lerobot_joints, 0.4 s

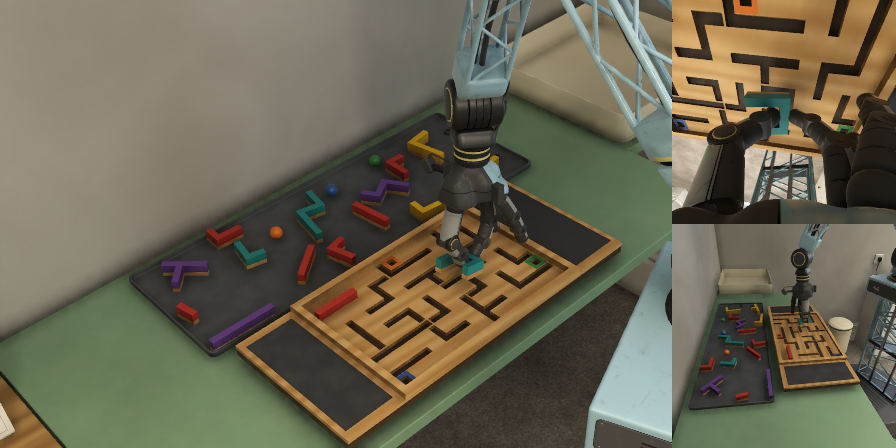R joints 13 33 -15 128 30 29 55, 502 -185 100, -3 13 -99, -32 -94 -11, 8, tips 0 -16 176, 30 101 173, 0 15 178, -30 106 172. Torso joints 547. Base. Camera -21 1083 1231, 42 -67 -61, -88 -48 -7
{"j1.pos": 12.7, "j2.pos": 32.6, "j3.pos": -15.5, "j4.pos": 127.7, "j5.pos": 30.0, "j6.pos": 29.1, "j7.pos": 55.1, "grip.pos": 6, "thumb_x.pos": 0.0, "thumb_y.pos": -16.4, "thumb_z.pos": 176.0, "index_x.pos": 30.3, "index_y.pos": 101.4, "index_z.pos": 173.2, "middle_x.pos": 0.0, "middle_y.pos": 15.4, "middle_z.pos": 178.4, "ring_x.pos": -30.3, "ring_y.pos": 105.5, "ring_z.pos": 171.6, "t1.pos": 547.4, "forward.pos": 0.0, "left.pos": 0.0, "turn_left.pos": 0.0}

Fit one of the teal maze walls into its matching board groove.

{"j1.pos": 13.7, "j2.pos": 32.7, "j3.pos": -15.3, "j4.pos": 128.4, "j5.pos": 30.9, "j6.pos": 28.2, "j7.pos": 54.8, "grip.pos": 0, "thumb_x.pos": 0.0, "thumb_y.pos": -10.8, "thumb_z.pos": 174.1, "index_x.pos": 30.3, "index_y.pos": 101.0, "index_z.pos": 173.4, "middle_x.pos": 0.0, "middle_y.pos": 6.6, "middle_z.pos": 175.2, "ring_x.pos": -30.3, "ring_y.pos": 105.4, "ring_z.pos": 171.7, "t1.pos": 547.5, "forward.pos": 0.1, "left.pos": 0.0, "turn_left.pos": 0.0}
